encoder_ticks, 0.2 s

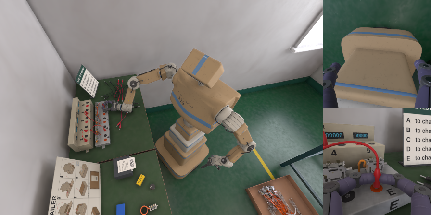R joints 81 29 -142 67 -56 -77 -67, 545 -560 851, 69 -73 -5, -73 -69 0, 4, tips 0 -11 129, 0 10 129. L joints -32 28 -7 84 -44 -37 -123, 26 314 501, -13 -23 -96, 99 7 -15, 126, tips 0 75 146, 0 -74 147. Torso joints 448. Base. Camera 650 382 1890, -39 -47 -80, -79 61 2
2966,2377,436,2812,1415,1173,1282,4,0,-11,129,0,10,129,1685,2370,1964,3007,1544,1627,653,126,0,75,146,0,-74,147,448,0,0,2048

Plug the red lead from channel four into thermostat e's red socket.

2951,2365,427,2790,1434,1183,1278,0,0,3,120,0,-11,115,1685,2370,1964,3007,1543,1626,654,126,0,75,146,0,-74,147,448,0,0,2048
